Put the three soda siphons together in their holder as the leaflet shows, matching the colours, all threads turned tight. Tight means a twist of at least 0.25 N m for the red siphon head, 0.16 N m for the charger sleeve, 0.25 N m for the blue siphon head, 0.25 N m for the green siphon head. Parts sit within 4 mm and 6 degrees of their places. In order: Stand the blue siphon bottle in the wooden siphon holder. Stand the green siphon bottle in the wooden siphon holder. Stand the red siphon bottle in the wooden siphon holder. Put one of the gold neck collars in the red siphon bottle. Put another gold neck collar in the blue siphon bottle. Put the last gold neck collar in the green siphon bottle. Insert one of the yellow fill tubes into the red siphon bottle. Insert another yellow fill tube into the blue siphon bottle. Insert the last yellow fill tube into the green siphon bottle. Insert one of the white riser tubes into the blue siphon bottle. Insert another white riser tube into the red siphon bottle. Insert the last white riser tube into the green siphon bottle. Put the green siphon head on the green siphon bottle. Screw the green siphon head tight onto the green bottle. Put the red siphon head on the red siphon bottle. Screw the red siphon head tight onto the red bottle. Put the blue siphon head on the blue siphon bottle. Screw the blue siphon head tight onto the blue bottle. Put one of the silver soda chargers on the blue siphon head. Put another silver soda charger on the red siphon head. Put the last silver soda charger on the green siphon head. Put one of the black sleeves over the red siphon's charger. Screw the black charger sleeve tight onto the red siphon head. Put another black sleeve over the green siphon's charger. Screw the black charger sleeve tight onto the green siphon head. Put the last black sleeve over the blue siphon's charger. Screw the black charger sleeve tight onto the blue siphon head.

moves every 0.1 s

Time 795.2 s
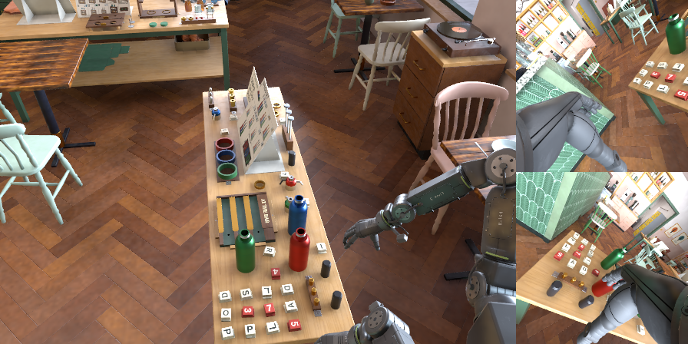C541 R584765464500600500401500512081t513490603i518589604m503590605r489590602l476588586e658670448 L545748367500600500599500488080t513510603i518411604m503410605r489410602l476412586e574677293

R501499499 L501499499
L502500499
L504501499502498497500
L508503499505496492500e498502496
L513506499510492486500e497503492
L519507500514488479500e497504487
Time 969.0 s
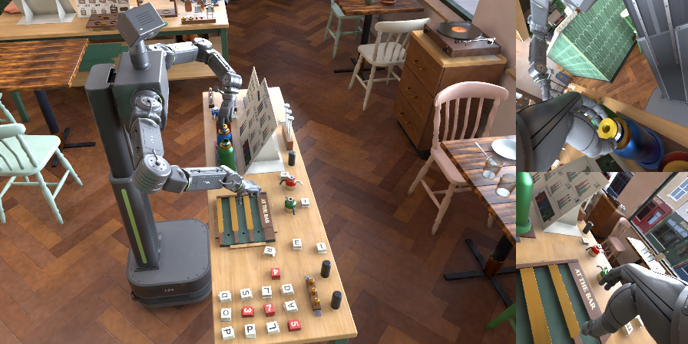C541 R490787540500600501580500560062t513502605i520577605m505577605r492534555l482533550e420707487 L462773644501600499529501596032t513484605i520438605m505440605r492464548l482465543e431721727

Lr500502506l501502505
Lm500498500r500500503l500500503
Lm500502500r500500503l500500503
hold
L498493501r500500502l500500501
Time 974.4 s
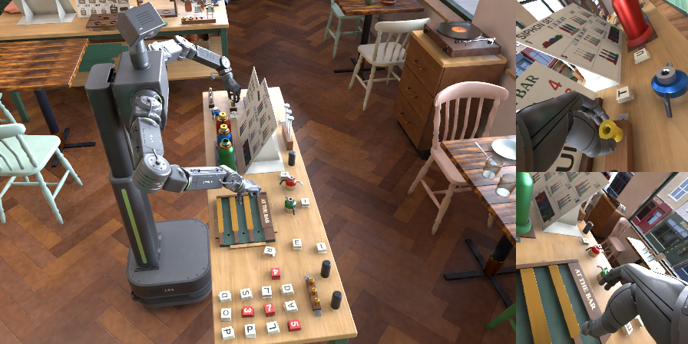C541 R490787541500600501580500560062t513502605i520577605m505577605r492534555l482533550e420707487 L465809756501600499433501574028t512482605i520443606m505441605r492466555l482467550e403724738

Lt500501500i500502500m500505500
Li499501499m500505500
Lm500505500
Lt501498500i500503500m500501500
Lt501492499i500505499m500501499
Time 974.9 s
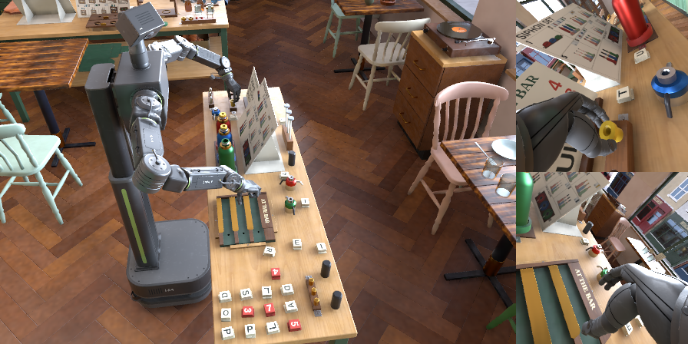C541 R490787541500600501580500560062t513502605i520577605m505577605r492534555l482533550e420707487 L465809756501600499433501574026t512484605i520445606m505446606r492466555l482467550e403724738

Lt501487497i499507498m500503498r500500498l500500498
L499498499t501487497m500505498
L499488499r500500497
L499475500t501489498i499507498l501500498
L499460500r500500498
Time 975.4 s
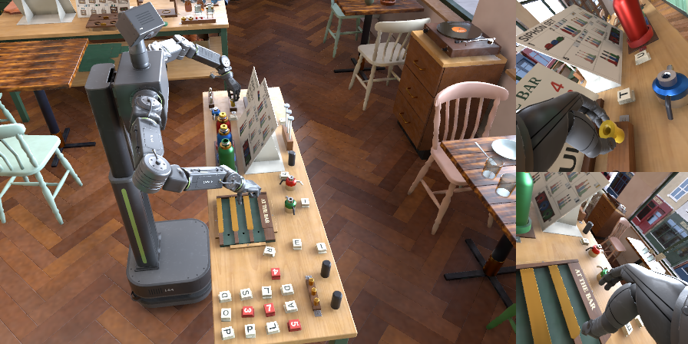C541 R490787541500600501580500560062t513502605i520577605m505577605r492534555l482533550e420707487 L465806756501600500433501574023t512481604i520445606m506446605r492466552l482467548e401722739

L499451499r500500498l501500498
L499447492500501500500
L499447482500503500500t501488497i499508498r499500498l500500498
L499453465500506500500t501486497m499506498r499500498l500500498
L499459450499508500500t501485496i498509497r500500498
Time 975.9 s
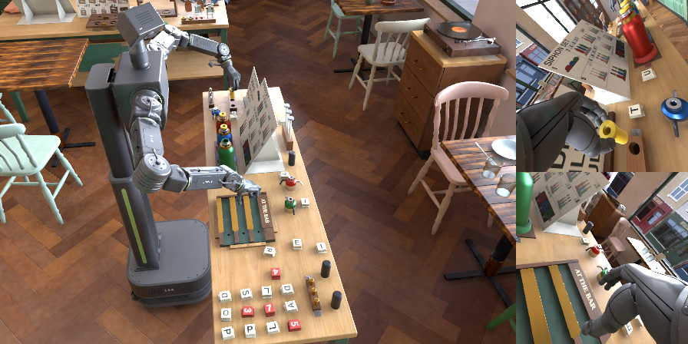C541 R490787541500600501580500560062t513502605i520577605m505577605r492534555l482533550e420707487 L465787752501600500434500575023t512481604i521446606m505446605r492466549l483467545e392711742

L499464439499510500500r500499498l500499499
L499467433499511500500
L499468431499512500500l500499499
L499468431499512500500
L500468431499513500500
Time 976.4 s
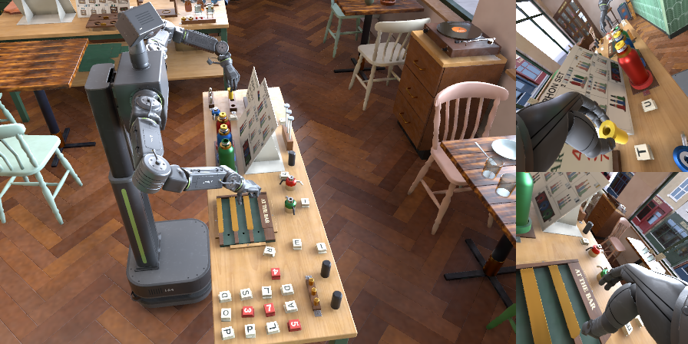C541 R490787541500600501580500560062t513502605i520577605m505577605r492534555l482533550e420707487 L465774727501600500446500584022t512481604i520446605m505447605r492466548l482466543e385705743

L499469431499513500500
L499469430499512500500
L499469430499512500500
L499469431499512500500
L499469431499512500500
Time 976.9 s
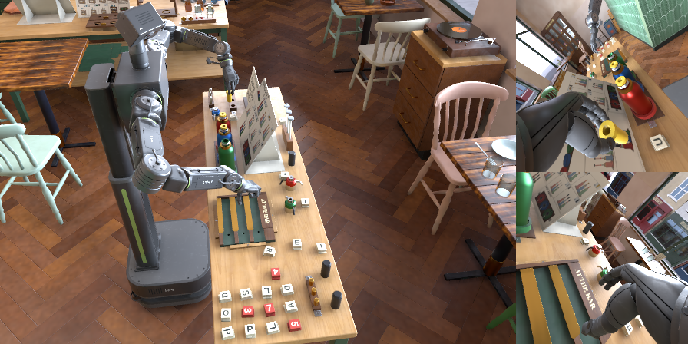C541 R490787541500600501580500560062t513502605i520577605m505577605r492534555l482533550e420707487 L465762700501600500460500592022t512481604i520446605m505447605r492466548l482466543e388706743

L500470431499512500500e535507498
L500472430499512500500
L499476429500513500500
L498481428500513500500
L499487427500513500500
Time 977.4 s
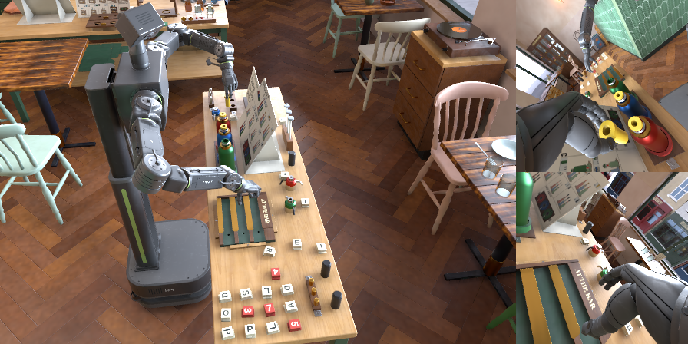C541 R490787541500600501580500560062t513502605i520577605m505577605r492534555l482533550e420707487 L465752672500600500476500597022t512481604i520446605m505447605r492466548l482466543e404709741

L499492426499513500500
L499496426499513500500e565511472
L498499425499513499500
L499500425499513499500
L499501426499513499500
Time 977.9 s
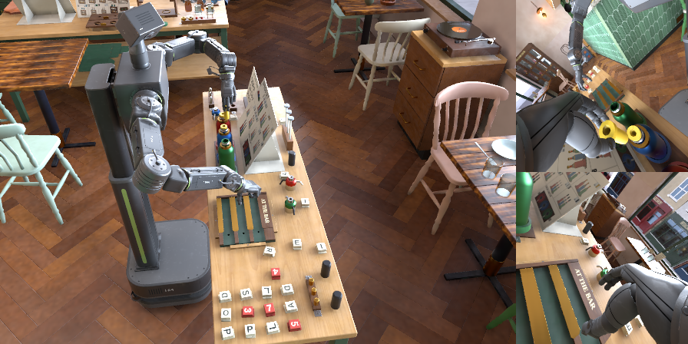C541 R490787541500600501580500560062t513502605i520577605m505577605r492534555l482533550e420707487 L465750643500600500494500600022t512481604i520446605m505447605r492466548l482466543e429714730

L499505429499512500500
L499510436499511500500
L498516452499508500500e533510462
L498520470499505499500
L498516486
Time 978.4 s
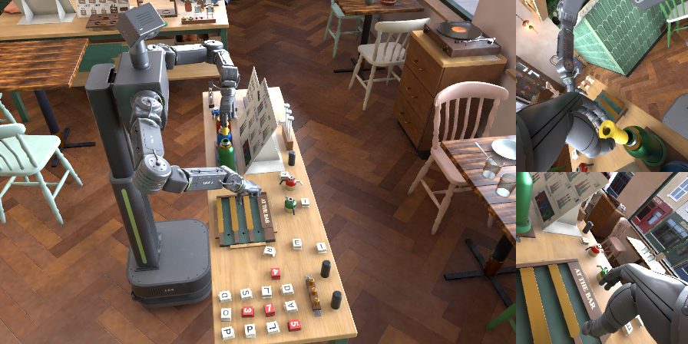C541 R490788540500600501580500560062t513502605i520577605m505577605r492534555l482533550e420707487 L465754620500600500508500600022t512481604i520446605m505447605r492466548l482466543e447718713

hold
Lt501487497i499508498r500499499l500499500
Lt500490498i500506498m500504498
hold
Lr500499500
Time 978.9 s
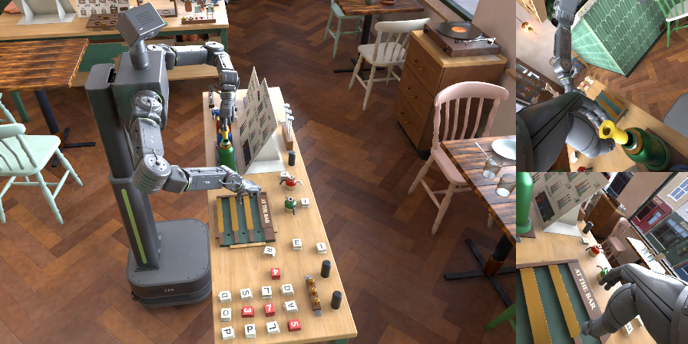C541 R490787540500600501580500560062t513502605i520577605m505577605r492534555l482533550e420707487 L465757618501600500508500600023t511481604i520446605m505446605r492465547l482465543e447719712

L499500501i499506499
hold
L499500502
L498500503
hold
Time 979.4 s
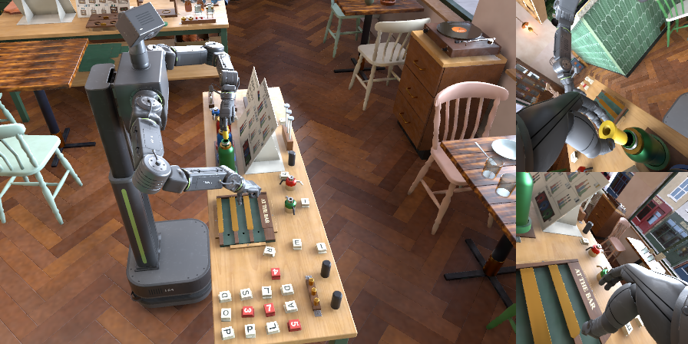C541 R490787540500600501580500560062t513502605i520577605m505577605r492534555l482533550e420707487 L465757618501600499508500600023t511481604i521446606m505446605r492464547l482465543e447719712

Lt502489498
hold
hold
L499502500501500502500
L499504499501500504500
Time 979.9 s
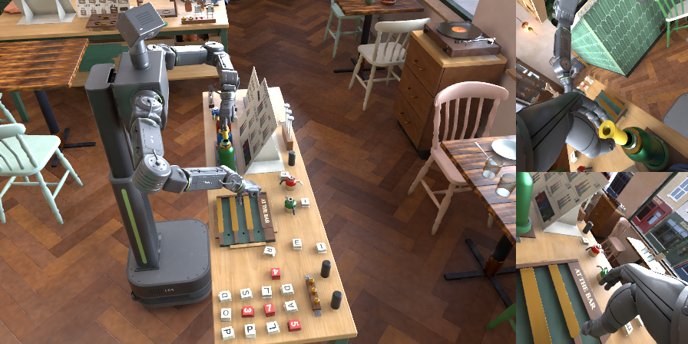C541 R490787540500600501580500560062t513502605i520577605m505577605r492534555l482533550e420707487 L465757619500600500508500600023t511481604i521446606m505446605r492464547l482465543e447719712

L499507498501500504500
R499499501 L499508499
L499509500
L499510501
L499516501
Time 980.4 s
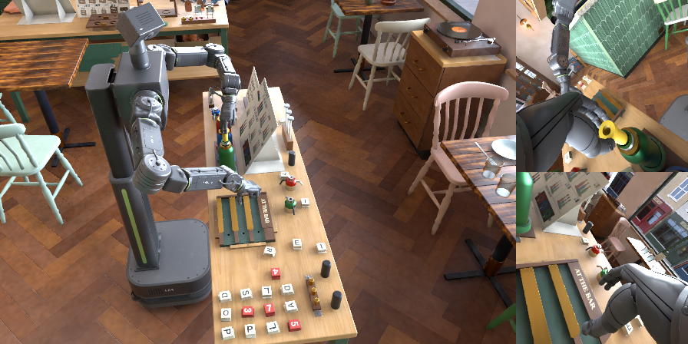C541 R490787540500600501580500560062t513502605i520577605m505577605r492534555l482533550e420707487 L465760618497600501508500600023t511481604i521446606m505446605r492464547l482465543e447721711

L499522501
L498528501
L499529501
L498525501t502489498i498507498
L499519501
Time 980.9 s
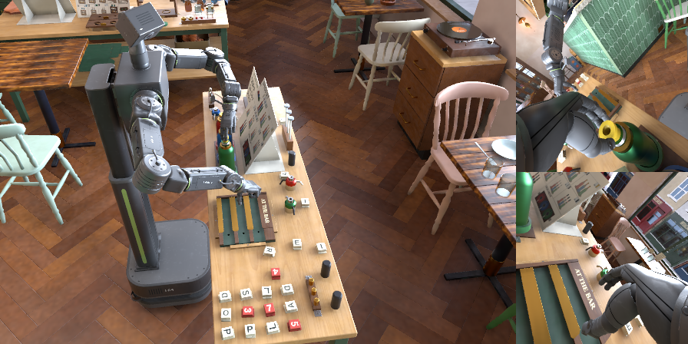C541 R490787540500600501580500560062t513502605i520577605m505577605r492534555l482533550e420707487 L465770618496600501508500600023t511481604i520446606m505446605r492464547l482465543e446726711

hold
L499505501
hold
hold
Lt501491498i500506498m500503499
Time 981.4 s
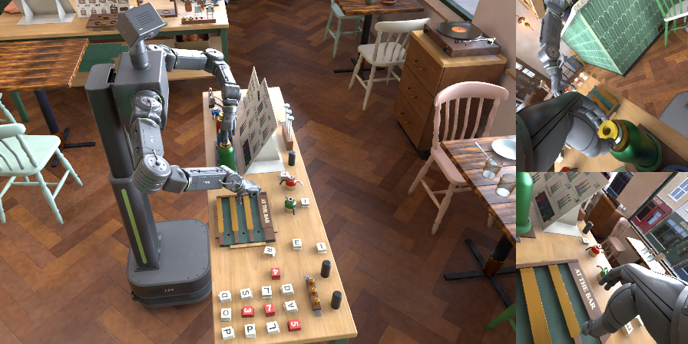C541 R490787540500600501580499560062t513502605i520577605m505577605r492534555l482533550e420707487 L465773618497600501508500600023t512482604i520446606m505447604r492464547l482465543e445728710

Lt500497500i500502500m500501500
Lt500501500i500499500m500499500
Lt500501500i499498500
Lt500501500i499498500m500498500
Lt500502500i500497500m500497501
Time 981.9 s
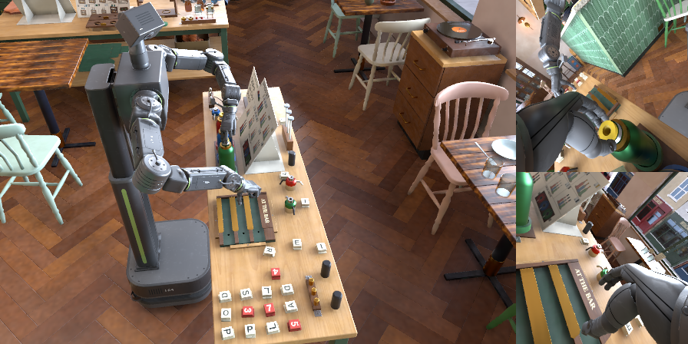C541 R490787540500600501580500560062t513502605i520577605m505577605r492534555l482533550e420707487 L465773618497600501508500600026t512484604i519444606m505446604r492464547l482465543e445728711

Lt500505500i500493500m500491501r500501501l500501501
Lt501507500i500490500m500486501r500502503l500500502
Lt501504500m500485501r500501505l500502504
Lt501500500m500494500l500501503
Lm501500500r500500502
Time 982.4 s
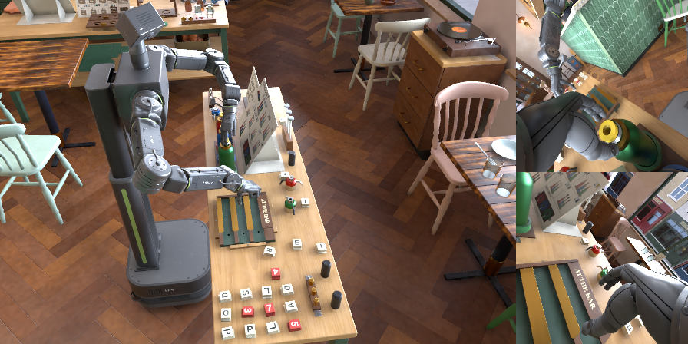C541 R490787540500600501580500560062t513502605i520577605m505577605r492534555l482533550e420707487 L465773618497600501508500600044t512489604i519434606m505431605r492466552l482467547e445728711

Lr500500502l500500501
L499497501i501500499l500500501
L499488501r500501503l501501503
L502478503500499500500
L513470510500495500500l500500501
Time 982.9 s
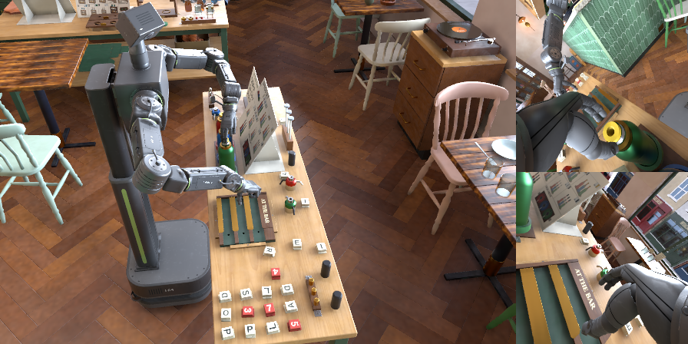C541 R490787540500600501580500560062t513502605i520577605m505577605r492534555l482533550e420707487 L465769618497600501508500600042t513488604i520433605m506433605r492467555l482467550e446726711

L526467518500489500500l500500501
L539469526500484500500
L548473532500480499500e495480514
L553476536500478499500t500495499i500502500m500502500l500500499
L555478538500477499500t500499500i500501500m500501500l500500499
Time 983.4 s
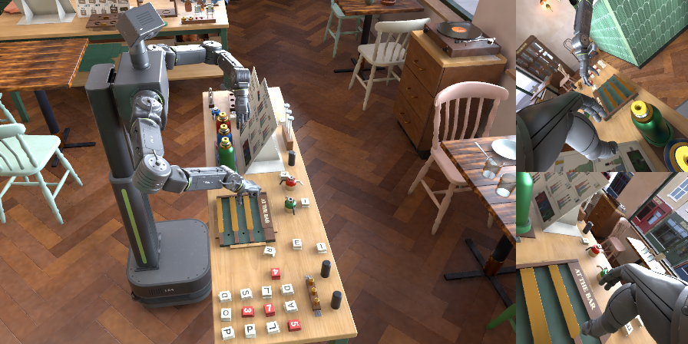C541 R490787540500600501580500560062t513502605i520577605m505577605r492534555l482533550e420707487 L482758629497600500484499599039t513486604i520434605m506434605r492467555l482467550e444719715

L556478538500477499500t500495500i499503500m500502500
L557479539500477498500t500501500i500500501m499500500
L557480539501477498500l500500501
L557481539501476498500i500499500
L557484538501476499500e507487495
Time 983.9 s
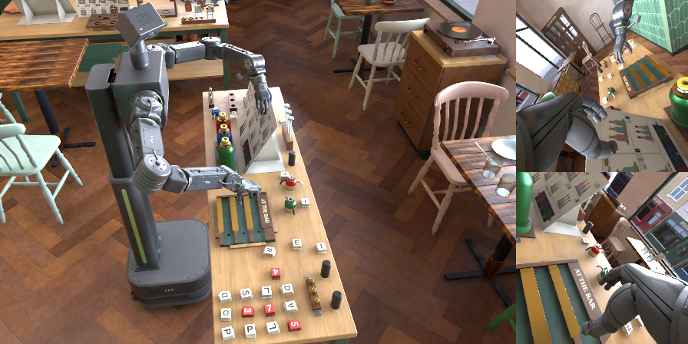C541 R490787540500600501580500560062t513502605i520577605m505577605r492534555l482533550e419707487 L505751644498600499454500589039t513486604i520435605m505434605r492467555l482467550e444715717

L558487538500476498500e510487492
L558493539501476498500m501500500
L558501539501476498500
L553516536501478498500
L548532533501480499500
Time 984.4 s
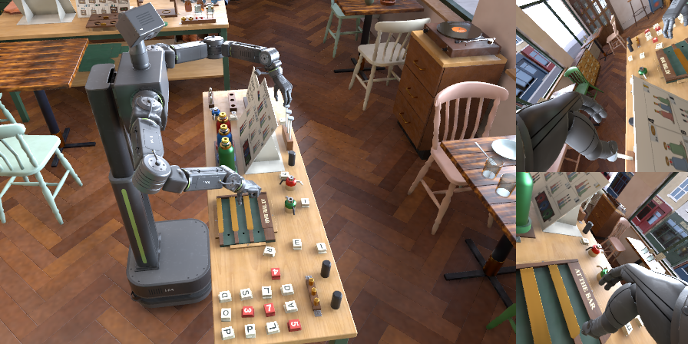C541 R490787540500600501580500560062t513502605i520577605m505577605r492534555l482533550e419707487 L528751658499600499429500571039t513486604i520434605m506434605r492467555l482467550e448712713

L539544527501483499500
L530550521501487499500
L521546515501490498500
L513538510
L507524506501496498500
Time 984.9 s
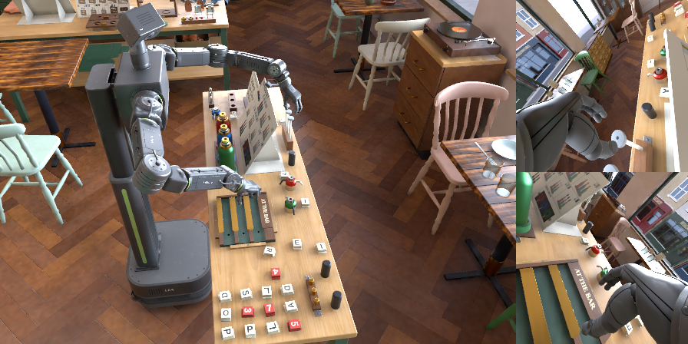C541 R490787540500600501580500560062t513502605i520577605m505577605r492534555l482533550e419707487 L539767665499600499419500559039t513486604i520434605m506434605r492467555l482467550e452719706

L502514503501498499500
hold
hold
hold
hold
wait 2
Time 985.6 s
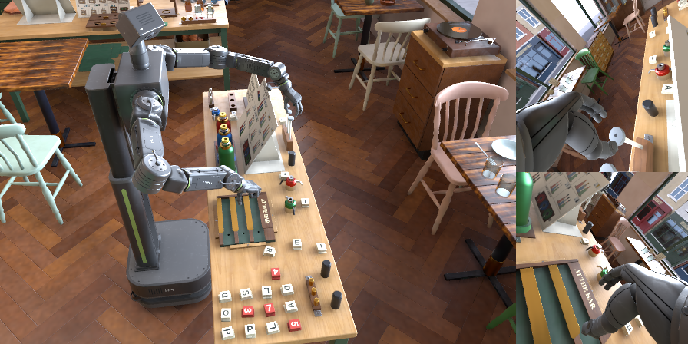C541 R490787540500600501580500560062t513502605i520577605m505577605r492534555l482533550e419707487 L540770665500600500418500558039t513486604i520434605m506434605r492467555l482467550e452720705

L498499500
L498498500
hold
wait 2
L498506502
L497512503
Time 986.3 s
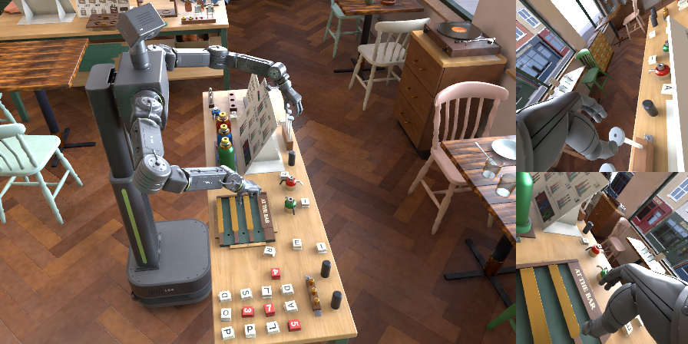C541 R490787540500600501580500560062t513502605i520577605m505577605r492534555l482533550e419707487 L540770665500600500418500558039t513486604i520434605m506434605r492467555l482467550e452720705

L497516503
L497516503
L498514502e500504497
L498511501t500498500i500503500m500502500
L498507501t500496500i500505500m500504500
